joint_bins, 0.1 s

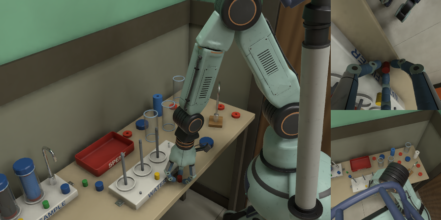R joints -22 15 142 -29 10 -48, 277 119 839, 10 2 -99, -15 99 0, 26, tips 0 -20 147, 18 11 147, -19 11 146. Torso joints 243. Base. Camera 66 868 1619, 27 -80 -54, -95 -31 -2

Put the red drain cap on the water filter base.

128 128 128 127 128 129 33 128 129 128 126 128 128 130 127 128 128 128 128 128
